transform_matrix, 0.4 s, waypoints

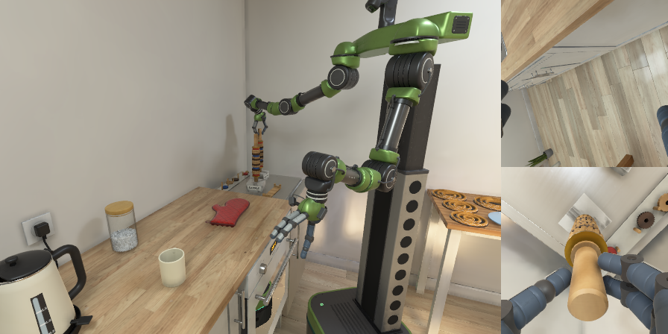R 379 -819 1208, 0 0 -100, 98 18 0, 22, tips 0 -20 144, 12 20 146, -12 20 146. L 583 462 1096, 61 29 -74, -66 -32 -68, 126, tips 0 75 145, 12 -74 147, -12 -74 147. Base. Camera 816 1083 1513, -18 -94 -28, -98 19 -1
right matrix: -0.182 0.983 0.004 0.379 0.983 0.182 0.000 -0.819 -0.001 0.004 -1.000 1.208; gripper: 0.022; thumb: 0.000 -0.020 0.144; index: 0.012 0.020 0.146; middle: -0.012 0.020 0.146
left matrix: 0.435 -0.662 0.610 0.583 -0.900 -0.321 0.294 0.462 0.001 -0.677 -0.736 1.096; gripper: 0.126; thumb: 0.000 0.075 0.145; index: 0.012 -0.074 0.147; middle: -0.012 -0.074 0.147
base: 0.000 0.000 0.000

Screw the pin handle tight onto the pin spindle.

right matrix: -0.926 0.378 0.002 0.379 0.378 0.926 0.001 -0.819 -0.001 0.002 -1.000 1.212; thumb: 0.000 -0.019 0.145; middle: -0.012 0.019 0.146
left matrix: 0.435 -0.662 0.611 0.583 -0.900 -0.321 0.294 0.463 0.001 -0.678 -0.735 1.095
